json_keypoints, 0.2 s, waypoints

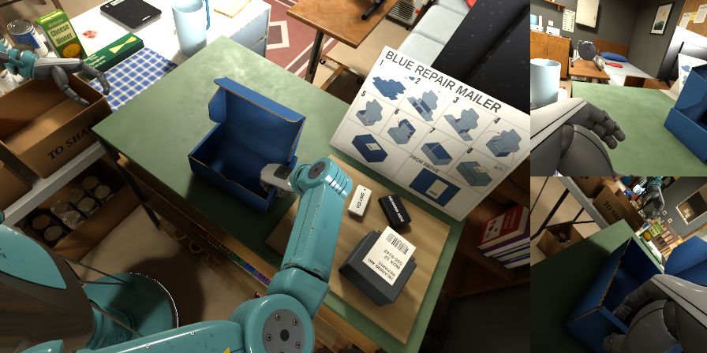R 566 -260 61, 14 0 -99, 3 100 0, 5, tips 14 37 123, 22 55 125, 5 58 125. L 466 258 121, 0 -82 -57, -100 0 0, 47, tips 15 -16 124, 21 -78 125, 4 -78 125. Base. Camera 244 -395 720, 45 23 -86, 59 -80 9
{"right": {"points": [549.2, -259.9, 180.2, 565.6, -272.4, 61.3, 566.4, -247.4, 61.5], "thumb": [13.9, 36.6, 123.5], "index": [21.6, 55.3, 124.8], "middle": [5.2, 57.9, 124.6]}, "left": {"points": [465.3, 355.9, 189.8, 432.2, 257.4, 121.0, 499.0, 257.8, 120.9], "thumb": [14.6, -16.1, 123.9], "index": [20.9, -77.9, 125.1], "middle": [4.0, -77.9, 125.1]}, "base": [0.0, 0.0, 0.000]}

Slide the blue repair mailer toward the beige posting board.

{"right": {"points": [549.9, -259.7, 180.2, 566.4, -273.6, 61.4, 567.4, -247.1, 61.4], "thumb": [14.0, 36.3, 123.4], "index": [21.9, 56.0, 124.6], "middle": [5.1, 58.6, 124.7]}, "left": {"points": [465.9, 355.3, 189.8, 432.2, 256.8, 121.4, 499.4, 257.0, 121.1], "thumb": [14.8, -15.8, 123.9], "index": [20.9, -78.1, 125.1], "middle": [4.1, -78.0, 125.0]}, "base": [-0.1, -0.3, 0.000]}
